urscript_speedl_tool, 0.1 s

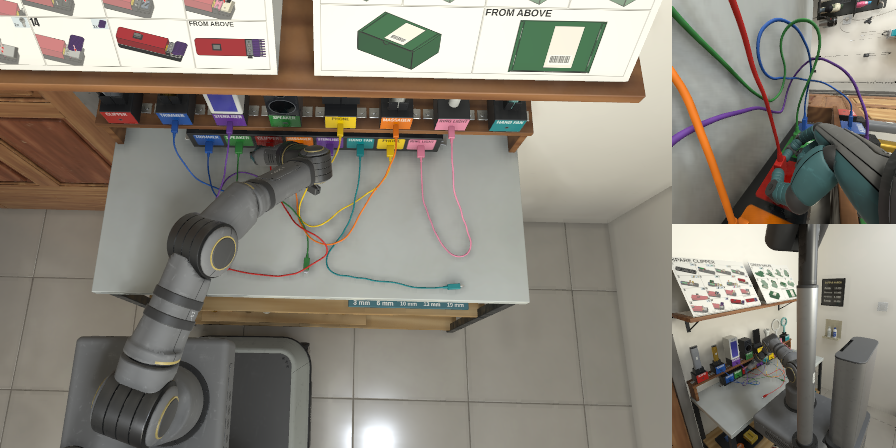R -158 1115 523, -5 75 66, -100 2 -9, 6, tips 16 27 90, 15 51 92, 6 38 53. Base. Camera 1145, 0 96 29, 100 0 0

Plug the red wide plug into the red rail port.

speedl(in_tool([0.000, 0.009, 0.001, 0.28, -0.01, 0.50]), a=5)
rq_move(255)
set_thumb([0.000, 0.000, 0.000])
set_index([0.000, 0.000, 0.000])
set_middle([0.000, 0.000, 0.000])
set_base([0.000, 0.000, 0.00])
